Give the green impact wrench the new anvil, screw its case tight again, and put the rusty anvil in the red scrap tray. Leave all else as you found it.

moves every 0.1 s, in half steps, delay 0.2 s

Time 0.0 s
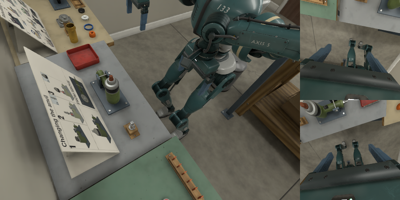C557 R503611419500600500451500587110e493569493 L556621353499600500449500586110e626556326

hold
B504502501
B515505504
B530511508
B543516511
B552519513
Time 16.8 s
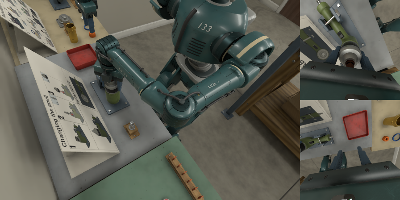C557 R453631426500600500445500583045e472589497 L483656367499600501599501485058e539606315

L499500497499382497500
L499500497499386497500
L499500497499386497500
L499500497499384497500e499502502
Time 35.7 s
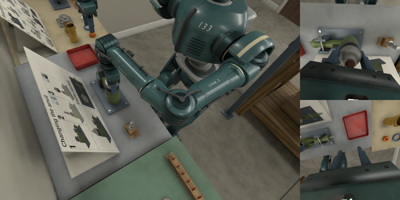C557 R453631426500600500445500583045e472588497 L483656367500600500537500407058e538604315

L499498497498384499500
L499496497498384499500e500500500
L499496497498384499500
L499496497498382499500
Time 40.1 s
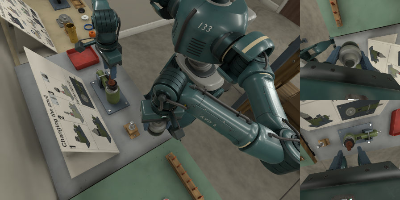C557 R483634367500600501445499583045e464579439 L528631310500600500401500484058e597593284

L557504427e571502509
L544504445
L526500467
L510500487
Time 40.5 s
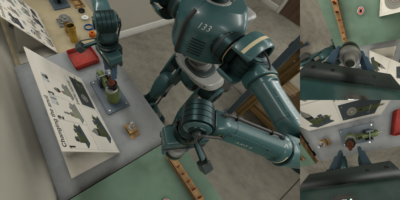C557 R483634366500600500445500583045e464579439 L542632292500600500401500484058e615595285

hold
hold
L500498500
R500510500500500500489
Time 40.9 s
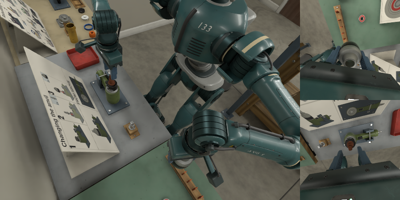C557 R483634366500600500445500583045e464579439 L546633288500600500401500484058e619595286

R499528502
R499542502
R499546502
R502542501
R500538500
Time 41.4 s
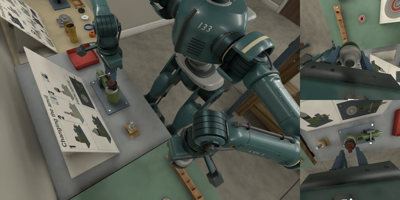C557 R483639367500600500445500583034e463582439 L546632288500600500401500484058e619595286

R500526500
R500512500
hold
hold
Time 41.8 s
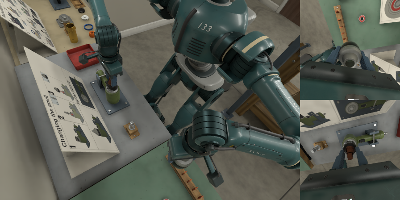C557 R483647367500600501445499583034e463586438 L546632288500600500401500484058e619595286

R500500500500500500466
hold
hold
hold
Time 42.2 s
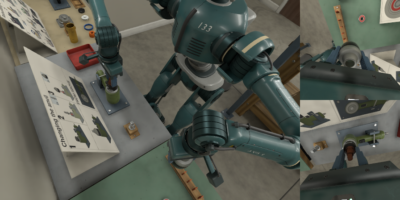C557 R483647367500600500445499583029e463586438 L546632288500600500401500484058e619595286

hold
hold
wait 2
R500476500
R499452502
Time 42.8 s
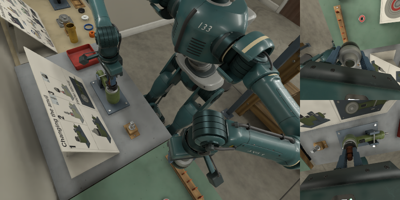C557 R483647367500600500445499583018e463586438 L546632288500600500401500484058e619595286

R493434508501500498500
R488434521503500495500
R468458546507500488500e495486544
R450492573513500482500e490506561
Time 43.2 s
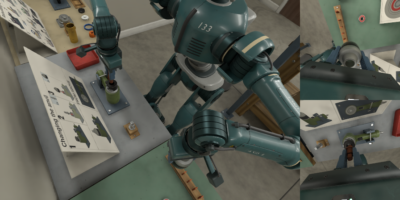C557 R482637368501600501444500583018e463582439 L546632288500600500401500484058e619595286

R439512587515500479500e488522567
R438518589516500477500e491526567
R440518586516500477500e494526557
R440518586516500477500e497524552
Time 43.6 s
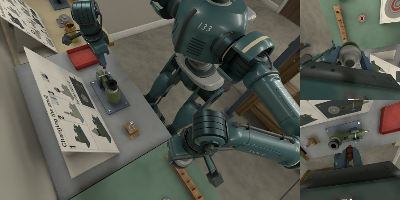C557 R472636383514599509444500583018e461583451 L546632288500600500401500484058e619595286

R441518588516500477500e500520544
R438518589517500480500e501518538
R439520587517500480500e502514529
R440526586516500477500e502506517
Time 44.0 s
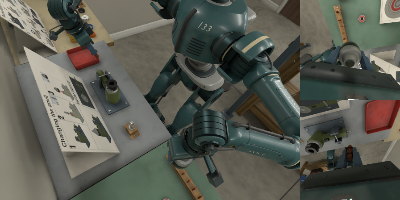C557 R459639401531593520445501583018e460588462 L546633288500600500401500484058e619595286

R442538582516500477500e500510507
R445548577515500479500e498524499
R454560566515500483500e495534488
R462566557512498484500e494534478
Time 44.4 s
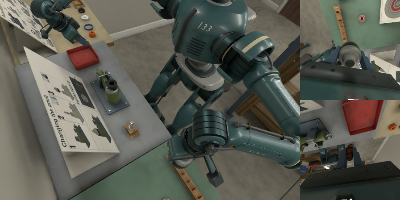C557 R446646419546584530445501583018e461590467 L546632288500600500401500484058e619595286

R470558543510498487500e495534476
R482540527507500492500
R491522511
hold
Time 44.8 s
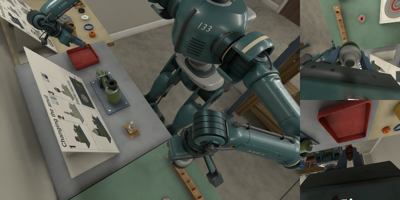C557 R439658430555575536445501583018e460598463 L546632288500600500401500484058e619595286

R500500500
hold
R500502500501500498500
R500518500
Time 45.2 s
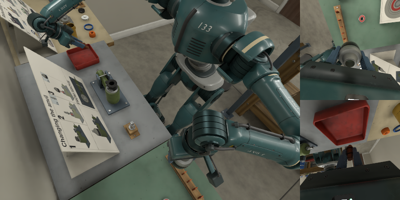C557 R438660431555575537445500583018e460600462 L546632288500600500401500484058e619595286

R500536500
R500546500
R500548500
R500542500
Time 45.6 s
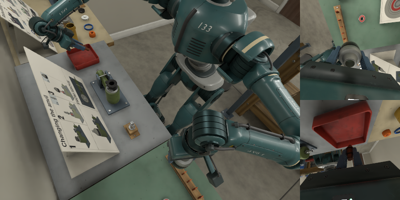C557 R438665431556574537445500583018e460602461 L546632288500600500401500484058e619595286

R500536500
R501520498
R500506500499500502527
R500500500
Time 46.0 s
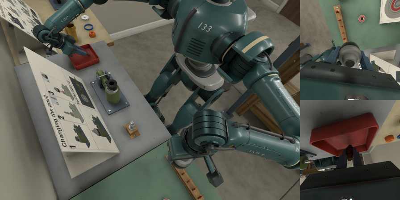C557 R438674431556574537445500583018e460606458 L546632288500600500401500484058e619595286

R500500500500500500500
R500500500
hold
hold
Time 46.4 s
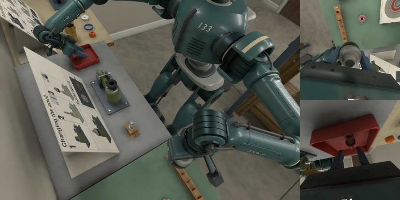C557 R438674431556575537445500583040e460607458 L546632288500600500401500484058e619595286

hold
hold
hold
hold
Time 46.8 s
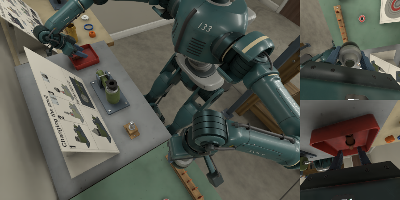C557 R438674431556574537445500583045e460607458 L546632288500600500401500484058e619595286

hold
hold
hold
R500496500
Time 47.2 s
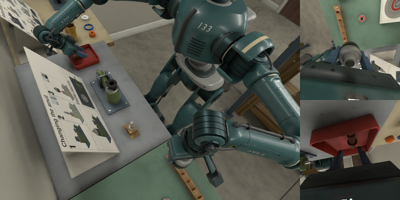C557 R438674431556574537445500583045e460607458 L546632288500600500401500484058e619595286

R503472495
R506446490
R514422480499500502500
R524412470497500505500e500450519 Le500498500
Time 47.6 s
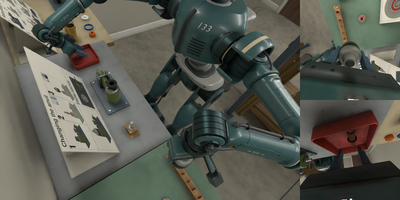C557 R439670431556574537445500583045e460606459 L546632288500600500401500484058e619595286

R537418452494500510500
R548434438489500514500
R556450429487500518500
R559456423486500520500
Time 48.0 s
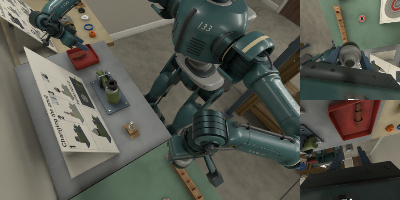C557 R445653423551579535444499583045e460596463 L546632288500600500401500484058e619595286

R559462419487500518500e503470488
R560466417487500518500e501472475
R559474416487500518500e502472469
R560480414487500518500
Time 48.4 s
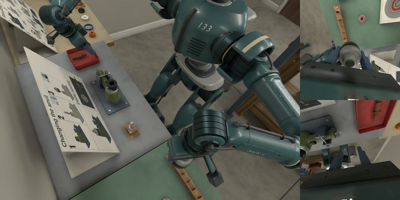C557 R457644406539588527444499583045e460590463 L546632288500600500401500484058e619595286

R558486413488502516500
R557492411488502516500
R556498410489500514500
R557500408489500514500
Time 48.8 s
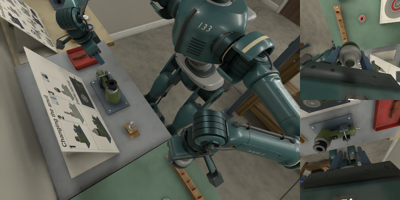C557 R470640388527594519445499583045e461585454 L546632288500600500401500484058e619595286

R557500408489500514500e517484424
R557502408489500514500e522482423
R557502408489500514500e527486423
R557502408489500514500e533492417
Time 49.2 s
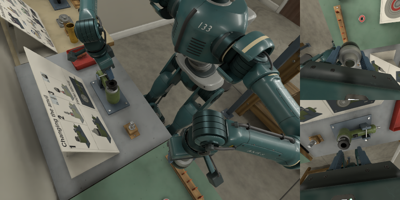C557 R482640369516598512445499583045e463582439 L546632288500600500401500484058e619595286

R557506408489500514500e539492418
R555514411490500513500
R552532415491500511500
R550550423492500509500
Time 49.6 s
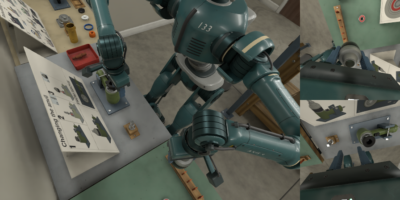C557 R494641349506600505445499583045e470580421 L546632288500600500401500484058e619595286

R543568435
R535574449496500502500
R523566465
R515548479
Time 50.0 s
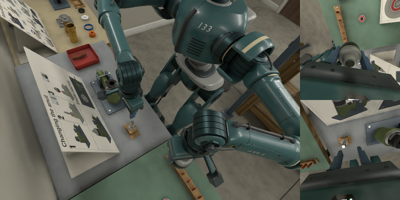C557 R504653334500600501445499583045e480585406 L546632288500600500401500484058e619595286

R506526490
hold
hold
hold
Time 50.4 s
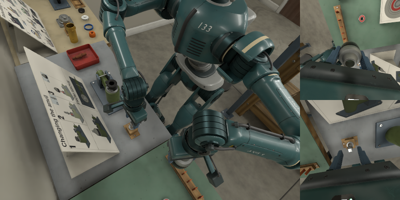C557 R507661330500600500445500583045e484591400 L546632288500600500401500484058e619595286

hold
R502516501500500500489
R502534501
R502542501
R502540501
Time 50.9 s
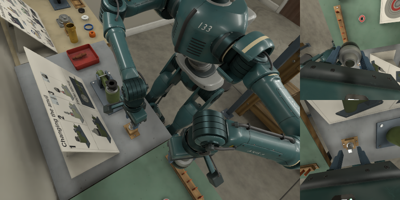C557 R507663330500600500445500583039e484592400 L546632288500600500401500484058e619595286

R500538500
R499532502
R500518500
hold
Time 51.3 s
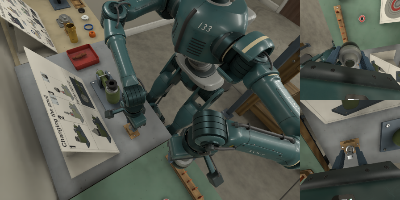C557 R507671330500600500445500583034e485597399 L546632288500600500401500484058e619595286

R500500500
R499500502500500500466
hold
hold
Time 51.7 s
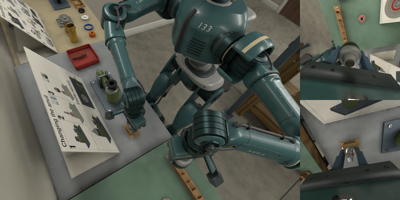C557 R507673330500600500445500583034e485598399 L546632288500600500401500484058e619595286

hold
hold
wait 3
R500478500
R500454500
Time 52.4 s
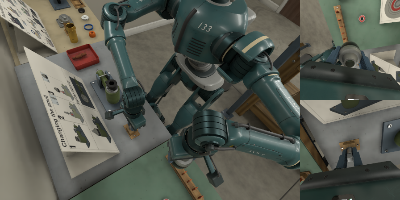C557 R507673330500600500445500583018e485598399 L546632288500600500401500484058e619595286

R499434502
R496426507
R490414517e487444522
R483410529
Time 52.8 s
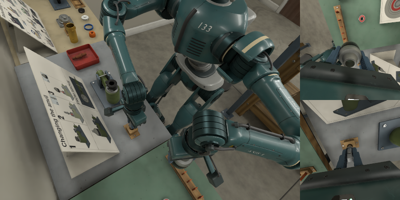C557 R507665330500600500445500583018e484594400 L546632288500600500401500484058e619595286

R474410540
R469416549
R461430558
R454444570
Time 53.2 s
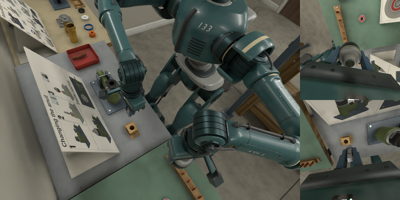C557 R503647336500600500445500583018e480582407 L546632288500600500401500484058e619595286

R448468581
R446484584
R446496584e465494586
R450502577e473496582
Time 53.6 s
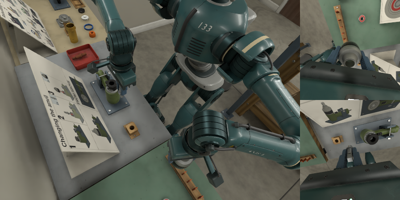C557 R494635350500600500445500583018e471576422 L546632288500600500401500484058e619595286

R465514556
R480524530
R493518512
R498506503
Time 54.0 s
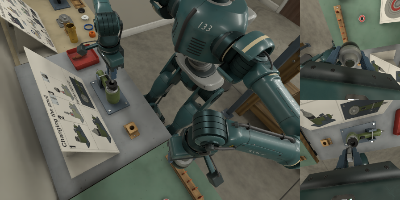C557 R485635364500600500445500583018e465576438 L546632288500600500401500484058e619595286

R500500500
hold
R501502498
R501512498
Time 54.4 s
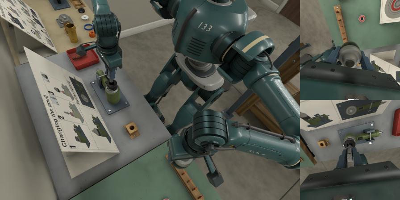C557 R483638367500600500445500583018e464577439 L546632288500600500401500484058e619595286

R501524498
R500532500
R500532500
R500530500
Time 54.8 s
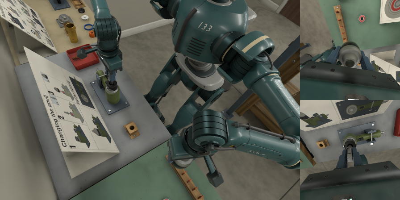C557 R483641366500600500445500583018e464578439 L546632288500600500401500484058e619595286

R500526500
R500518500
hold
hold
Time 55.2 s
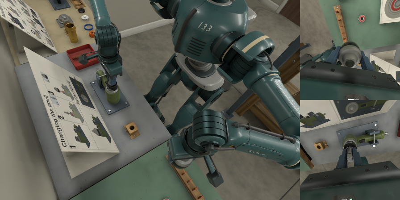C557 R483647366500600500445500584018e463582438 L546632288500600500401500484058e619595286

R500502500500500500527 L483498520500498500500
R500498500 L465498544500496500500
R500474500 L447496566500496500500
R498444503 L439496576500494500500
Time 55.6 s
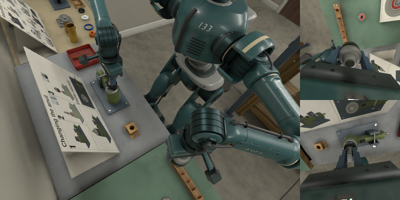C557 R483648366500600500445500584018e463582438 L545632289500600500401500484058e618595285

R491428520 L438496582500494500500
R481428540 L437496584500494500500
R466452566e497478572 L434496584500494500500
R456482586e495494592 L435496582500494500500e409482513
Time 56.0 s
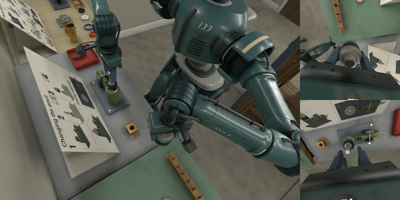C557 R482636369500600500445500583045e464578441 L531632307500600500402500479058e603593284

R451496594e497508600 L436496581500494500500
R452496597e501516600 L436494581499494502500
R452496597e508516600 L435496583501494503500
R450496596e515518597 L434496584502494501500
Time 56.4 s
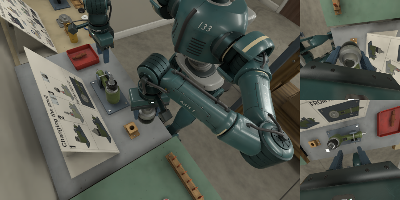C557 R474632384500600500445500583045e463576459 L518631322501600499403501475058e583590286

R450498596e521518594 L435496582500494500500
R450498596502500501500 L435496583500494500500
R454498594 L437496584499494502500
R456496586 L438496582501494503500
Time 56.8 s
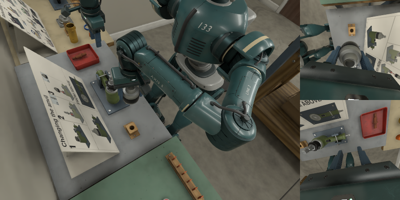C557 R462631407500600500445501583045e466580480 L503630342501600500404501470058e563588294

R464496569 L437496579501494503500
R476498549 L440496574500494500500
R488500525 L453496560500496500500
L469498540
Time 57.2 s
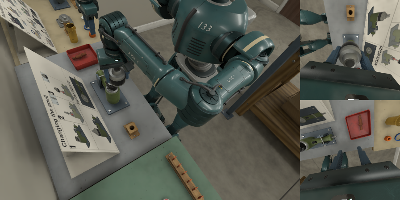C557 R454631424500600500445500583045e471585495 L489630359500600500406500466058e546586307

L484498519501498503500
hold
hold
hold
